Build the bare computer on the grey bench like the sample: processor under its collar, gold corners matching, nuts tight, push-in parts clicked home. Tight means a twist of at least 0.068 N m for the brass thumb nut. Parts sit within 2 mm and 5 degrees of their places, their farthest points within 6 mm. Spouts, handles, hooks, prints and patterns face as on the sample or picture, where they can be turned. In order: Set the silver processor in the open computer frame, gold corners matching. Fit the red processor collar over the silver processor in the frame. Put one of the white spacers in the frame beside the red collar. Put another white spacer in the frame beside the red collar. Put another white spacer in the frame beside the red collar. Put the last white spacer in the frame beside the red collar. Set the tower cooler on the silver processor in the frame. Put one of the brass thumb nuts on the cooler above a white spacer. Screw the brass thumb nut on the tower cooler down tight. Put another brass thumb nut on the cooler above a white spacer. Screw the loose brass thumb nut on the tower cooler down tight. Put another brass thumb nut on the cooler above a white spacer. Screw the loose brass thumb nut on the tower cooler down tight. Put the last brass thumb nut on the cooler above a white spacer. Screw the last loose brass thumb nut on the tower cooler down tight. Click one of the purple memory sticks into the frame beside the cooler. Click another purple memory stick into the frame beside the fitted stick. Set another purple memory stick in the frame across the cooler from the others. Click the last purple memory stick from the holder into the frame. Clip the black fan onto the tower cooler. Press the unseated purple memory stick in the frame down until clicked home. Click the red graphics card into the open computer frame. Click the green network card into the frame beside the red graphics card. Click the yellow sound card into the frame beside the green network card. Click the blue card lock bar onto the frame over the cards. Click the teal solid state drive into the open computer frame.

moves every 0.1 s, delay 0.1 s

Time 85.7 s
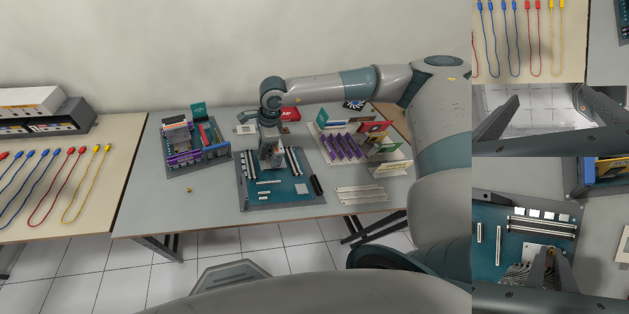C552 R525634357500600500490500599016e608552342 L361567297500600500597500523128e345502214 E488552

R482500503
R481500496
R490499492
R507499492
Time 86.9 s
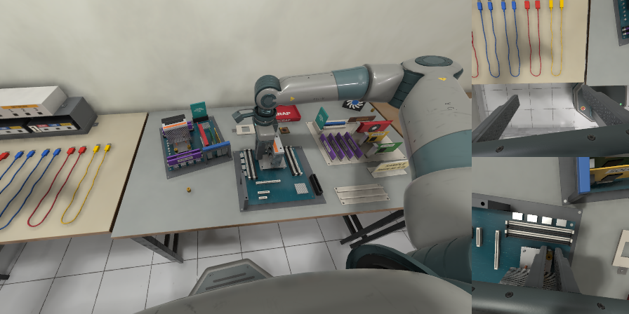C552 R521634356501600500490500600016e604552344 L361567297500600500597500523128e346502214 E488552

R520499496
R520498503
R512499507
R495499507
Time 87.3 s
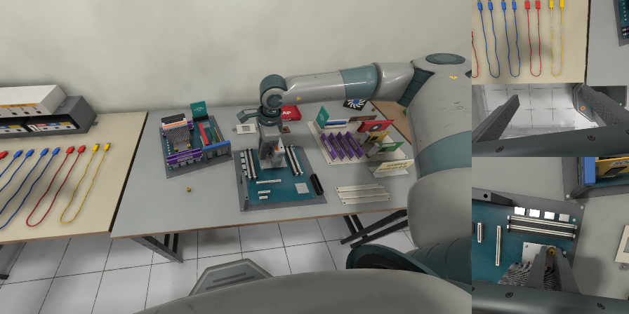C552 R525633357500600500490500599016e608551342 L361566297500600500597500523128e346501214 E488552

R482500503
R481500496
R489499492
R505499492
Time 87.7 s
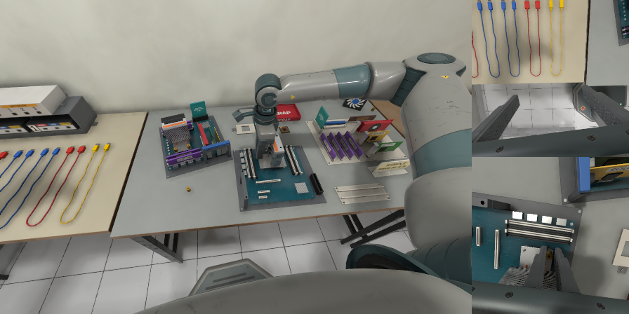C552 R521633356501600500490500600016e604552344 L361566297500600500597500523128e346501214 E488552

R519499495
R520499503
R513500507
R496500507e492498504
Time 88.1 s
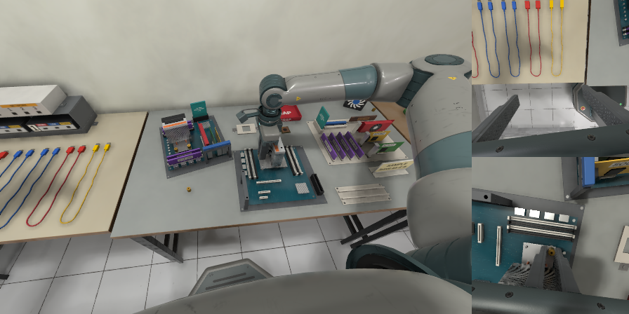C552 R526633357500600500490500599016e608552342 L361566297500600500597500523128e346501214 E488552

R482500503
R481499496
R489499492
R505499492
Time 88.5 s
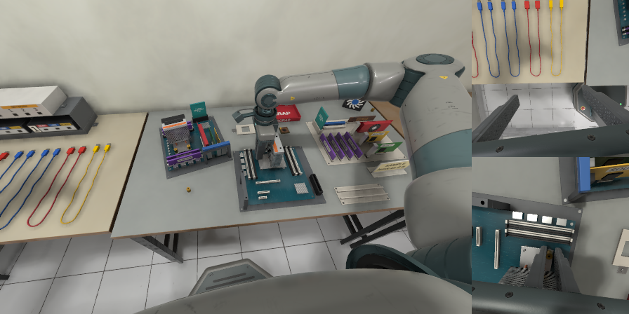C552 R521634356501600500490500599016e604552344 L361567297500600500597500523128e346502214 E488552

R519499496
R520499503
R513499507
R496500506
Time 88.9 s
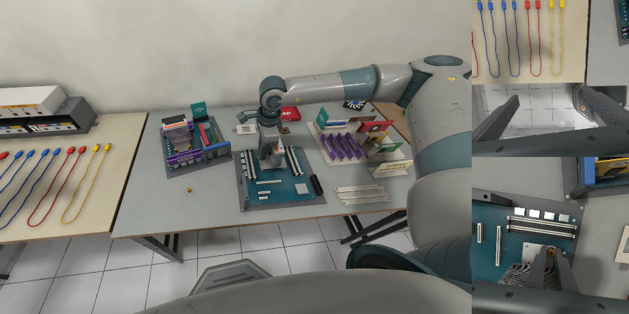C552 R526634357500600500490500599016e608552342 L361567297500600500597500523128e345502214 E488552

R482499503
R483499496
R490499492501499501500
R501499495501493501500
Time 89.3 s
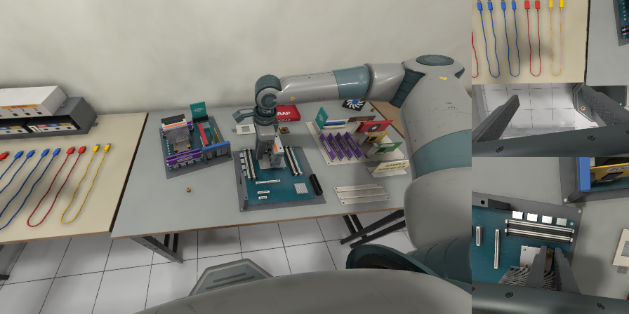C552 R521634356500600500490500599016e604553344 L361567297500600500597500523128e346502214 E488552

R508500499500483501500
R508499502500464500500e505495498
R505499502500450500500e503495499
R502499501500456500500e498495501
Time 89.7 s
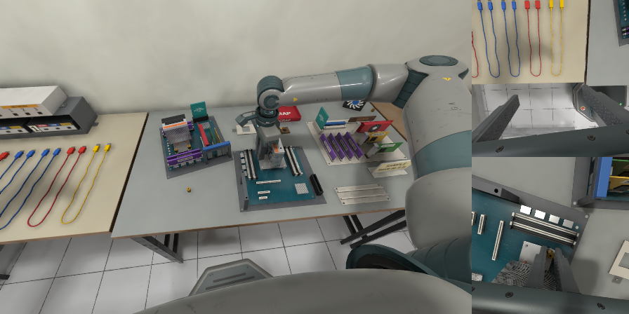C552 R523634356500600500460500591016e606552343 L361567297500600500597500523128e345502214 E488552

hold
hold
R501499499500497500484
hold
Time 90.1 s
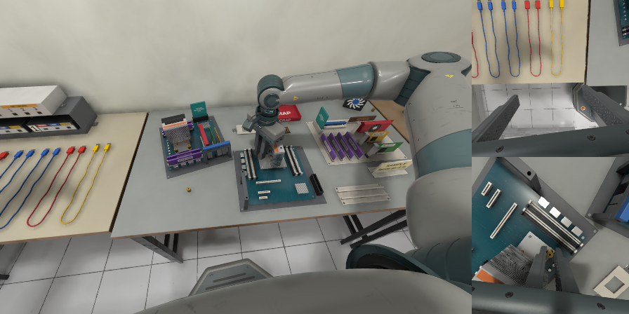C552 R523633357500600500439500580015e606551343 L361567297500600500597500523128e346502214 E488552

hold
hold
R501499500501504500500
R501499500500523500500
R501499500500545500500
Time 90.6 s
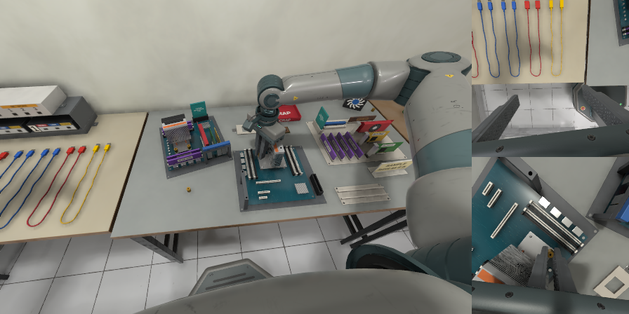C552 R523633356500600500441500581011e606551343 L361567297500600500597500523128e346502214 E488552

R501499499500563500500
R501499499500567500500e500503500
R501499499501551500500
hold
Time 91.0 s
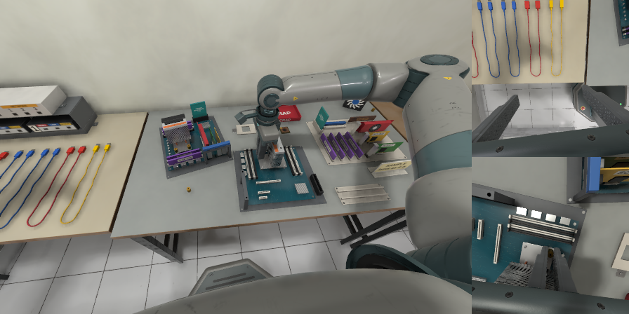C552 R523634356500600500500500600012e606552343 L361567297500600500597500523128e346502214 E488552

hold
R500499500500505501500
hold
hold
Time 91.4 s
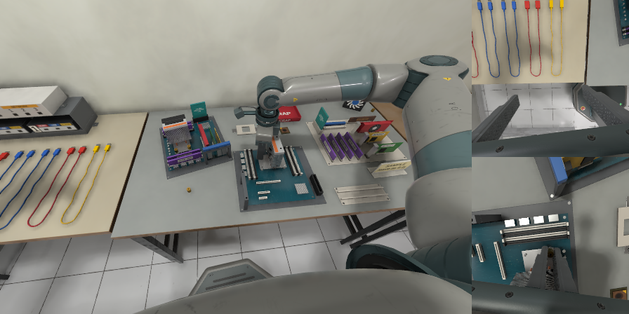C552 R523634356500600500517500598012e606553343 L361567297500600500597500523128e346502214 E488552

hold
R501499500500512500500
R501499500500521500500
R501499500500521500500
